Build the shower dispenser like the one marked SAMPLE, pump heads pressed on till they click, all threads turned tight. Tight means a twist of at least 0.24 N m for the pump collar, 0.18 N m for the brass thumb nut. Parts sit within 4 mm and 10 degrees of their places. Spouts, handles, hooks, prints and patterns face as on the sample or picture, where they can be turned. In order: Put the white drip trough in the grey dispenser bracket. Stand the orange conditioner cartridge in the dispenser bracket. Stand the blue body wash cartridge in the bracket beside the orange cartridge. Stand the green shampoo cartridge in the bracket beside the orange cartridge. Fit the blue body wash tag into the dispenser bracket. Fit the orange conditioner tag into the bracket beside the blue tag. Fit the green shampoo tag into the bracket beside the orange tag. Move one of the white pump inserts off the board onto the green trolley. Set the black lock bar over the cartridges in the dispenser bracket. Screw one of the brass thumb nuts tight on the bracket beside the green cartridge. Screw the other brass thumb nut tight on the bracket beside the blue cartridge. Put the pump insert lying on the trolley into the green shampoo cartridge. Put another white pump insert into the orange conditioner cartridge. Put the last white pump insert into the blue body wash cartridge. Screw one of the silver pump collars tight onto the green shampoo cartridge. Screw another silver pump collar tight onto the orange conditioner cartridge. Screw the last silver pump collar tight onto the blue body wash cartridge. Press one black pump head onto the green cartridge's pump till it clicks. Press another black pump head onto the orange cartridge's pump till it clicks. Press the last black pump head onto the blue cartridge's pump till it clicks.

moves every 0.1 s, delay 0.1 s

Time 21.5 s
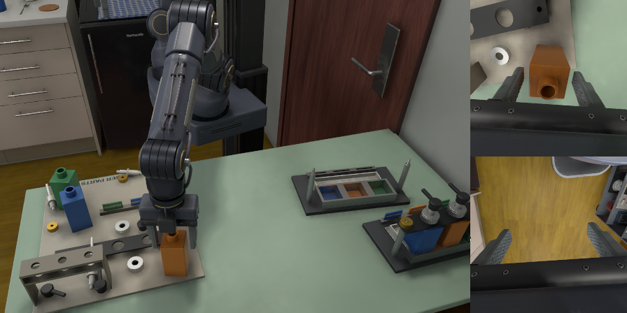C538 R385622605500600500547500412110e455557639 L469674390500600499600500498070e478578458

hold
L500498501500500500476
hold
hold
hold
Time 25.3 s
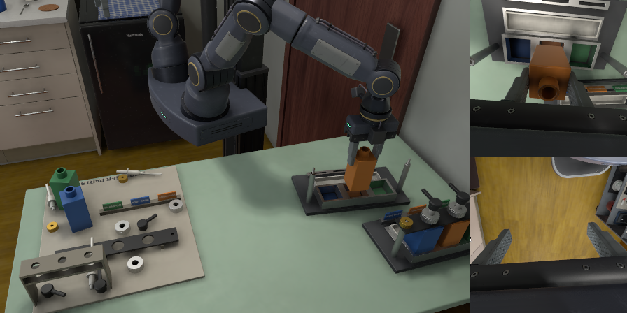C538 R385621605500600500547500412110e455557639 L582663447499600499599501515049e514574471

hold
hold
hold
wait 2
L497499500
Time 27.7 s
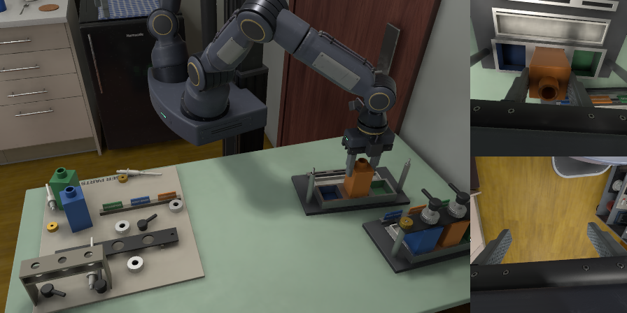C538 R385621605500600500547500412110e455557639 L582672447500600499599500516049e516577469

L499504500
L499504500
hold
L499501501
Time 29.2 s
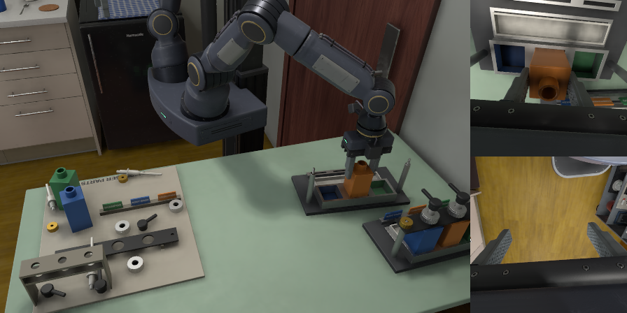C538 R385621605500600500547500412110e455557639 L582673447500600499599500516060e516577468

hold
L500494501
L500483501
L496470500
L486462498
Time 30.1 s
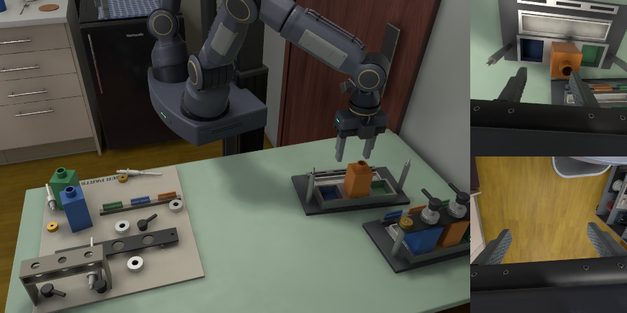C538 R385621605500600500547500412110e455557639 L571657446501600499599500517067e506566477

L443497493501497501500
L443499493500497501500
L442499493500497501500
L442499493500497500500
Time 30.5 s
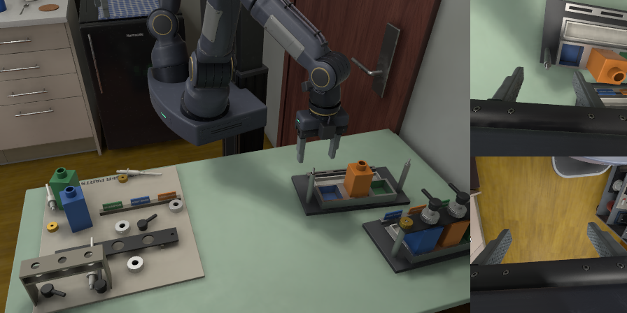C538 R385622605500600500547500412110e455557639 L548656442500600500598500521070e498558489

L442500492500497500500
L442500492500497500500
L442500493500496501500
L443500493500496501500
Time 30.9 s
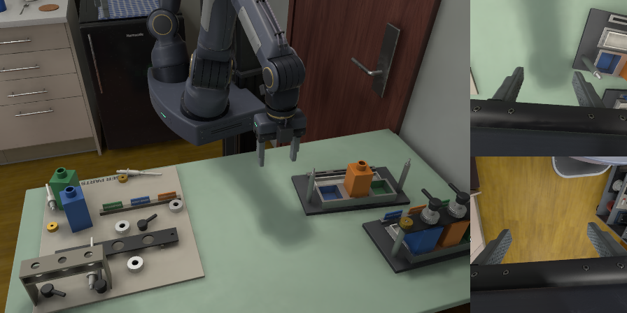C538 R385622605500600500547500412110e455557639 L520656439501600500597499525070e497554501

L443500493500497501500
L442499492500497501500
L443500493500497501500
L443500493500497500500
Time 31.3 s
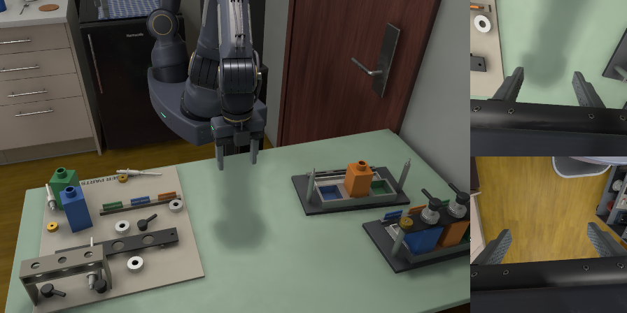C538 R385622605500600500547500412110e455557639 L496656436500600500595500530070e498554500

L443500493500497500500
L443500492500497501500
L444500493500497501500
L443500493500496501500
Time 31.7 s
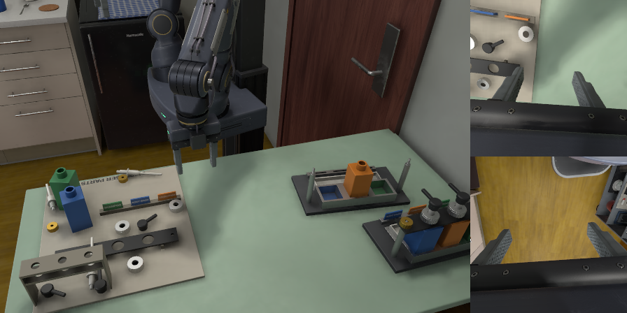C538 R385622605500600500547500412110e455557639 L473656432500600500594500534070e496556493

L442500493500496500500
L444500492500497500500
L443499493500497501500
L443499493499497501500e479513474
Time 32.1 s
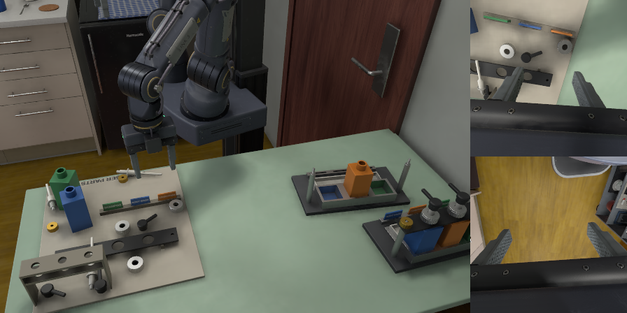C538 R385622605500600500547500412110e455557639 L448656429501600500592499538070e488560482

L444500493499497501500
L445501493500497500500
L444501493500497500500
L445503493
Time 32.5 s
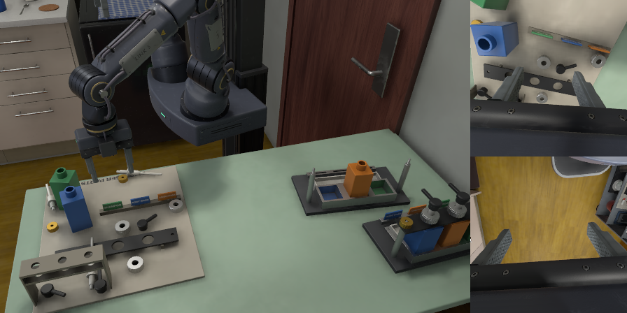C538 R385622605500600500547500412110e455557639 L428656426500600500591500542070e480564474

L451505494500498501500
L462508496500498501500
L476507497
L490503499
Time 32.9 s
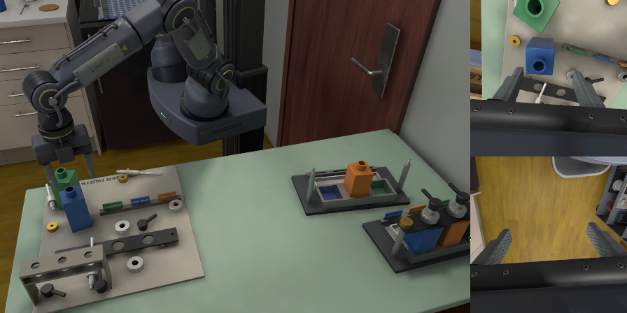C538 R385622605500600500547500412110e455557639 L405659424500600501589499545070e464573466

hold
hold
hold
hold
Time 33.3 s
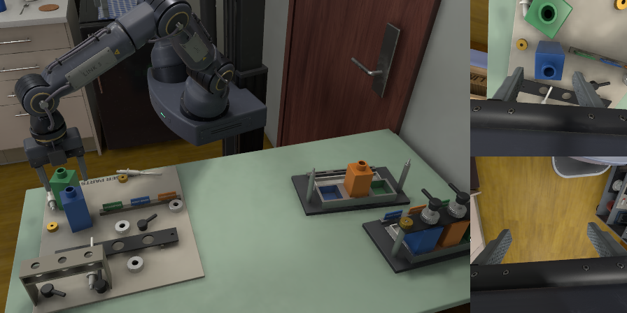C538 R385622605500600500547500412110e455557639 L404660423500600500589500545070e463573466

hold
L502500501
L503500501
hold
L501499500
hold
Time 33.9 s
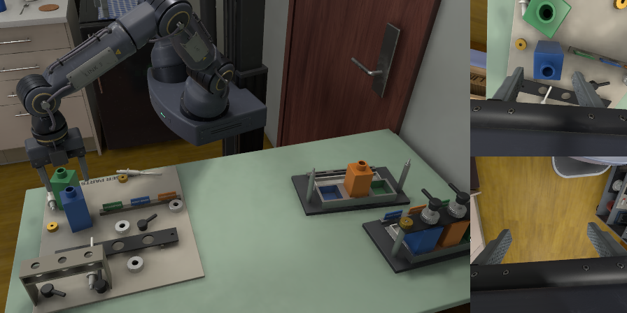C538 R385622605500600500547500412110e455557639 L405660423500600500589500545070e464573466

hold
L501507500
L501515500499499500500
L501519499
L501517500
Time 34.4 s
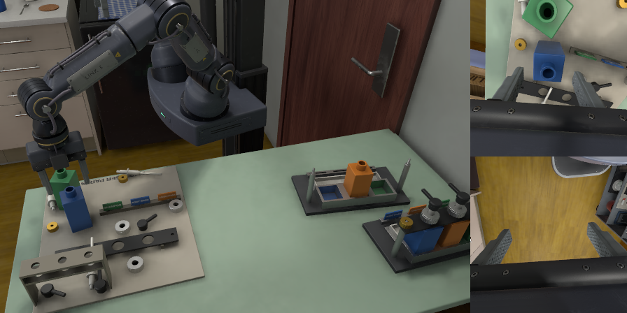C538 R385622605500600500547500412110e455557639 L405664423500600500589500546070e463575465

L501516500
L501514501
L501514501
L500513501
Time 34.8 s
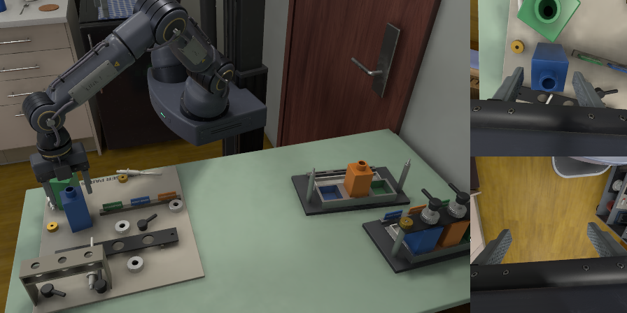C538 R385622605500600500547500412110e455557639 L405671423500600500589500546070e461577464

L500509501
hold
hold
L501498501500500500476
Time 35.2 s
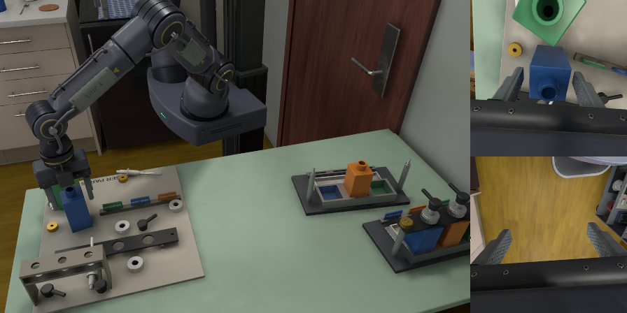C538 R385622605500600500547500412110e455557639 L405674423500600500589500546070e460578463

hold
hold
hold
hold
hold
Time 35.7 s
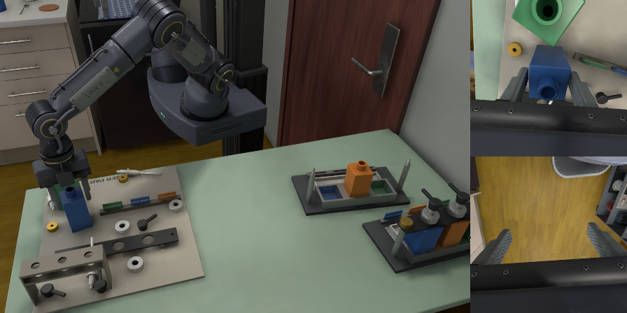C538 R385622605500600500547500412110e455557639 L405674423500600500589500546050e460578463

L501499501500500500495
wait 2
L501492500
L503483501
L511475502499499500500
L522471504499497500500
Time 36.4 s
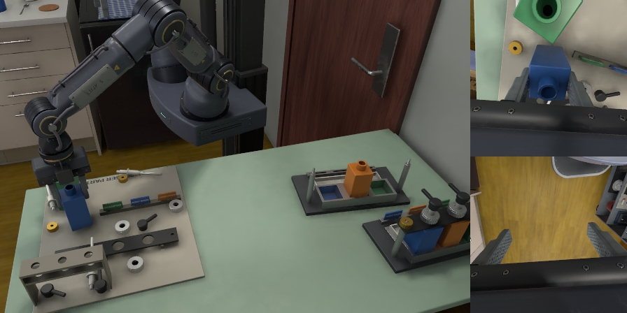C538 R385622605500600500547500412110e455557639 L405671423500600500589500546049e461577464

L534468505500493500500
L544468506500490500500
L549473507500489500500
L551478508501489500500
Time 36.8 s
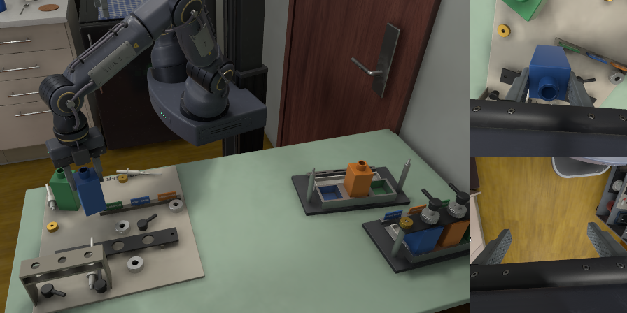C538 R385622605500600500547500412110e455557639 L420657425500600499583501555049e476565473

L554482508501489500500
L555486508500489500500
L555489508500489500500
L554490509500489499500
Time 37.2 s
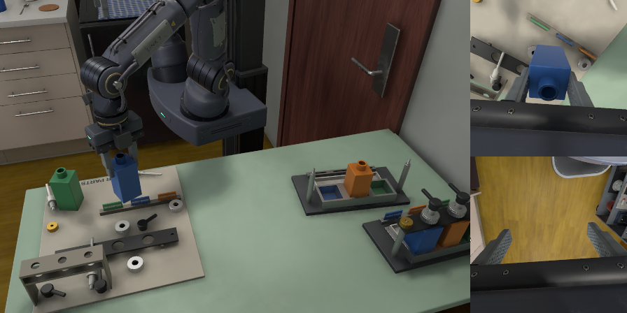C538 R385622605500600500547500412110e455557639 L443651428500600499573501568049e489558485

L555490508500488499500
L555491508500488500500
L556491508500489500500
L554491508500490499500
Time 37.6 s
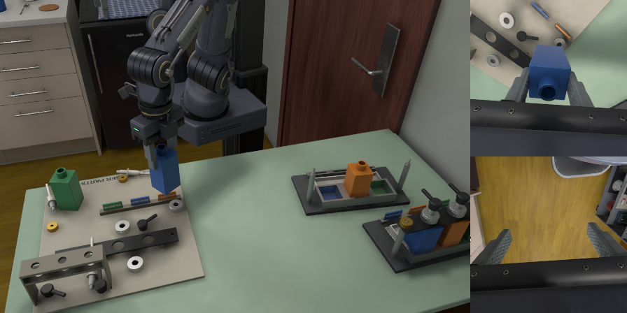C538 R385622605500600500547500412110e455557639 L466647431500600499561501579049e497555497

L554490508500489499500
L554491508500489500500
L555491508500489500500
L555491508500489500500
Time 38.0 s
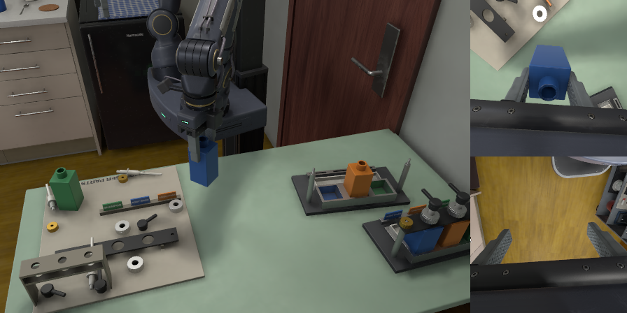C538 R385622605500600500547500412110e455557639 L489644434500600499548501588049e501553506

L555490508500488499500e497497511
L555491508500489499500
L554491508500489500500
L554491507500489500500
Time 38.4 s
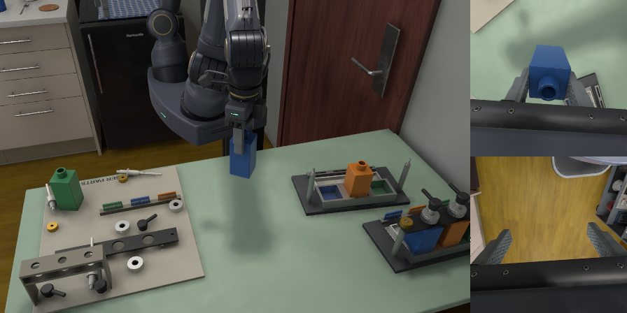C538 R385622605500600500547500412110e455557639 L509641437500600499534500594049e500552509

L555491508500489499500
L555492508500489499500
L556493508500488500500
L556495508500488500500
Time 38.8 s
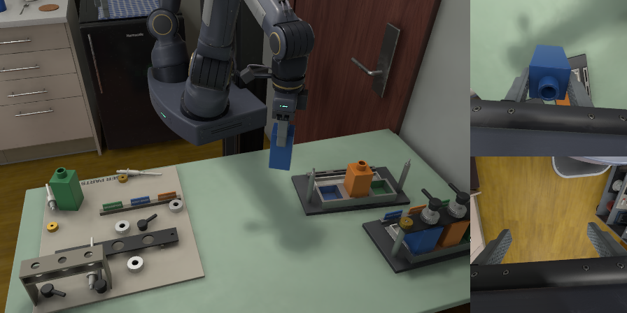C538 R385622605500600500547500412110e455557639 L535637440500600499517501599049e498553503

L554503508500489499500
L550513507500489499500
L543528506501489499500
L533539505500489500500
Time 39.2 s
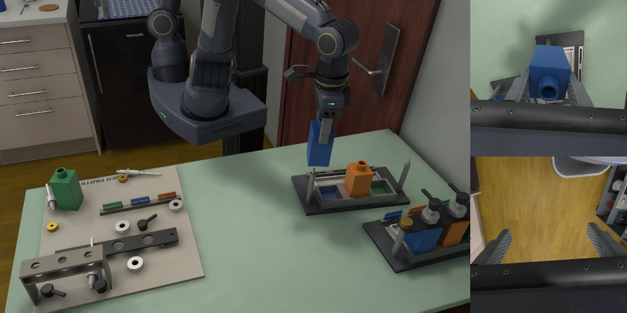C538 R385622605500600500547500412110e455557639 L554639443500600499502501600049e497557491

L520546503500490500500
L510546503500491499500
L503537502500494499500
L500525501
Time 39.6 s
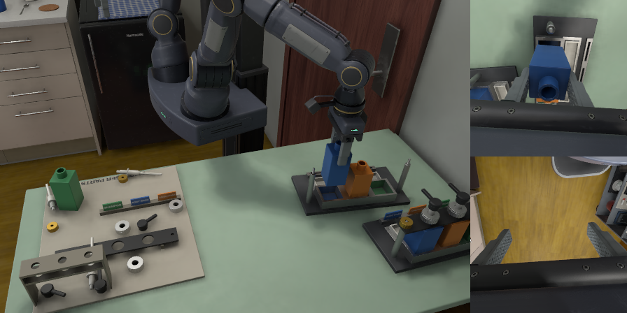C538 R385621605500600500547500412110e455557639 L565660444501600500486500599049e501567474

L499513501
hold
hold
hold
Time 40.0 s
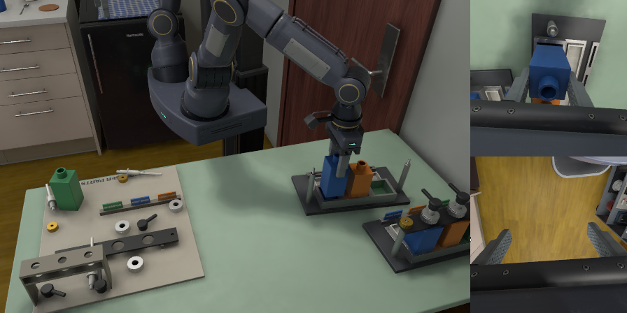C538 R385622605500600500547500412110e455557639 L565665444501600500485500599049e502568472

hold
hold
L498498500
hold
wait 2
